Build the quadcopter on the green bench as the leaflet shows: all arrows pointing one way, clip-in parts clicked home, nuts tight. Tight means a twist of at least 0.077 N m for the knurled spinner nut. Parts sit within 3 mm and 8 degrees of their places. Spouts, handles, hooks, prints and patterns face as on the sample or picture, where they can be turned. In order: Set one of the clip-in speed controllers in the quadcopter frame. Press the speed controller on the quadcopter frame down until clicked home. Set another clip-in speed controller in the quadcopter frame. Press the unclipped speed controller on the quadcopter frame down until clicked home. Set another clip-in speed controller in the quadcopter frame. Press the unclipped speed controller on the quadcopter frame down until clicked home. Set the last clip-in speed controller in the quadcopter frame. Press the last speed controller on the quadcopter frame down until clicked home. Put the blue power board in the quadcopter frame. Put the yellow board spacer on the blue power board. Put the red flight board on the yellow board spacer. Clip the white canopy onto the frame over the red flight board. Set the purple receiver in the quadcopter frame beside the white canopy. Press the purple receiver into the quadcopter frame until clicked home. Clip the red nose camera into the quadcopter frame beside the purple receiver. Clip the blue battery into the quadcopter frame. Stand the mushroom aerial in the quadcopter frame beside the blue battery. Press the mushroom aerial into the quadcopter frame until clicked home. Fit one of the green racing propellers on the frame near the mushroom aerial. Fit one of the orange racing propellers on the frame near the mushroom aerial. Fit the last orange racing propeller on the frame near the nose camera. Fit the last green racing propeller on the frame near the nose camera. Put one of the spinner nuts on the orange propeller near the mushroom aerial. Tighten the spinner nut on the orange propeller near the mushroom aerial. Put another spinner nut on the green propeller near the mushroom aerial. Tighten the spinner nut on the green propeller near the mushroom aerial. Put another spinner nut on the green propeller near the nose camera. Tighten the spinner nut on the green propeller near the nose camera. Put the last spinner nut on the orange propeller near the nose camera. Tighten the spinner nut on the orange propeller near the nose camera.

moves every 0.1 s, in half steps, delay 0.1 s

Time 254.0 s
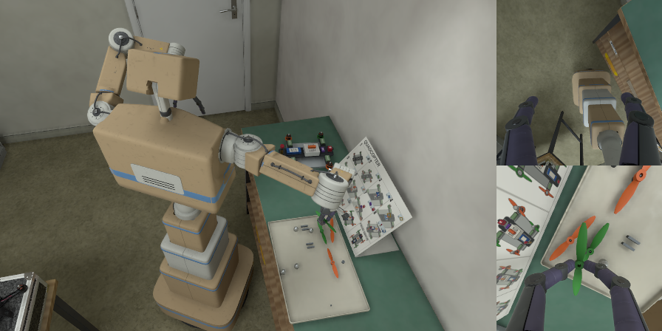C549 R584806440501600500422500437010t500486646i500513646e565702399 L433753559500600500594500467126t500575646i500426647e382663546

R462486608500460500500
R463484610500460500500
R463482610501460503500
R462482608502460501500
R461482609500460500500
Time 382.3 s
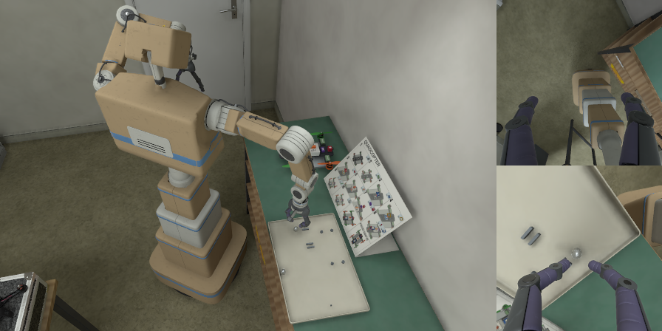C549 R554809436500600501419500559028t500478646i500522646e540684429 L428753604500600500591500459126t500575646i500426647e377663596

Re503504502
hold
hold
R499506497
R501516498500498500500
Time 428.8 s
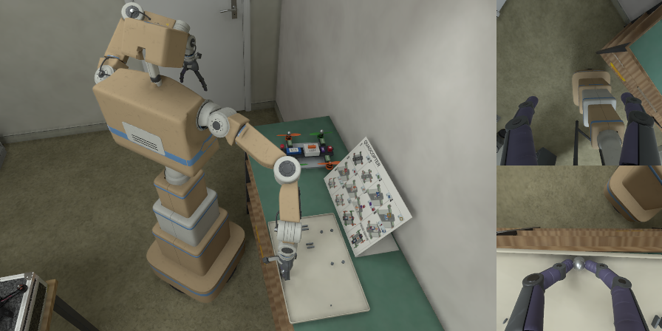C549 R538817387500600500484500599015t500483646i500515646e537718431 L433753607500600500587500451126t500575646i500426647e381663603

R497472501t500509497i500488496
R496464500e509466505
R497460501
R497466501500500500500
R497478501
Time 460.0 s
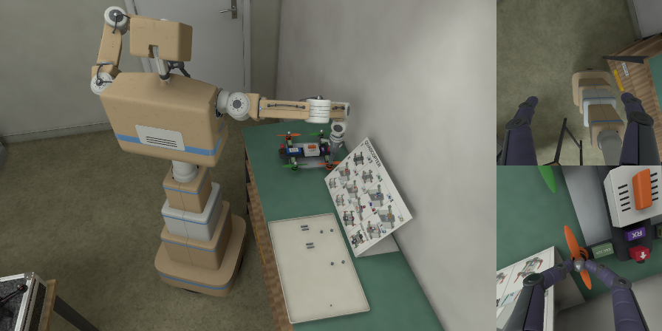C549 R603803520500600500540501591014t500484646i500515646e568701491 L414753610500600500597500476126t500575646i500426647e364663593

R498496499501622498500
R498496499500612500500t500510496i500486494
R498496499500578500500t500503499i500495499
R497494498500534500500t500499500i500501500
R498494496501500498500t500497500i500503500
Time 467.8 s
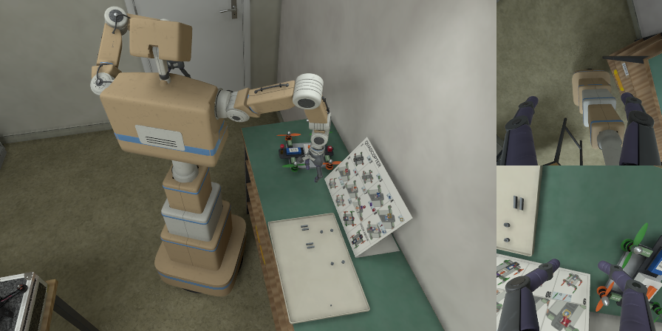C549 R574786486500600501464499593059t500461646i500538647e552665470 L414753610500600500597500476126t500575646i500426647e365663593

hold
hold
hold
hold
hold
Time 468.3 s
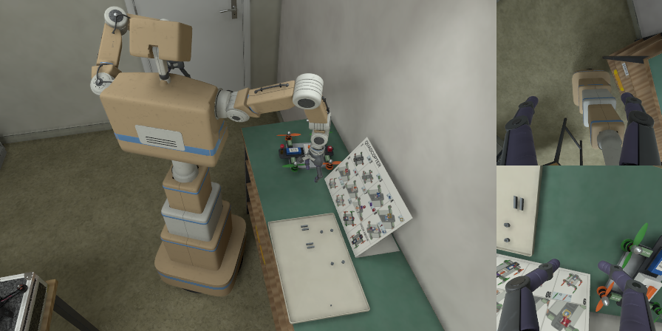C549 R574786486500600501464499593059t500461646i500538647e552665471 L414753610500600500597500476126t500575646i500426647e364663593

done
